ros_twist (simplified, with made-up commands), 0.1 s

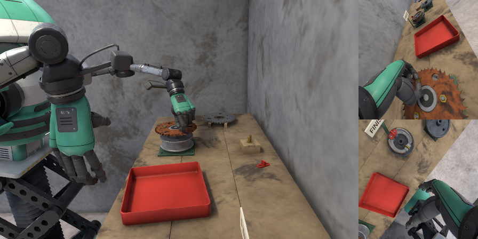R 451 -336 1045, 1 75 -67, -1 -67 -75, 96, tips 15 -12 123, 21 106 124, 4 106 125, -13 107 122, -28 104 102. L 568 94 910, 0 0 -100, -41 91 0, 1, tips 17 -34 106, 18 -58 108, 7 -43 68, -10 -40 61, -21 -40 55. Base. Camera 654 -775 1249, -10 94 -32, 99 8 -7

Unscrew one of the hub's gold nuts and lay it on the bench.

right_twist: {linear: {x: 0.000, y: 0.000, z: 0.000}, angular: {x: 0.00, y: 0.00, z: 0.00}}
right_gripper: {position: 0.096}
right_thumb: {thumb_x: 0.000, thumb_y: 0.000, thumb_z: 0.000}
right_index: {index_x: 0.000, index_y: 0.000, index_z: 0.000}
right_middle: {middle_x: 0.000, middle_y: 0.000, middle_z: 0.000}
right_ring: {ring_x: 0.000, ring_y: 0.000, ring_z: 0.000}
right_little: {little_x: 0.000, little_y: 0.000, little_z: 0.000}
left_twist: {linear: {x: -0.001, y: 0.004, z: 0.001}, angular: {x: 0.06, y: 0.05, z: 1.51}}
left_gripper: {position: 0.000}
left_thumb: {thumb_x: 0.000, thumb_y: 0.000, thumb_z: 0.000}
left_index: {index_x: 0.000, index_y: 0.000, index_z: 0.000}
left_middle: {middle_x: 0.000, middle_y: 0.000, middle_z: 0.000}
left_ring: {ring_x: 0.000, ring_y: 0.000, ring_z: 0.000}
left_little: {little_x: 0.000, little_y: 0.000, little_z: 0.000}
cmd_vel: {linear: {x: 0.000, y: 0.000}, angular: {z: 0.00}}
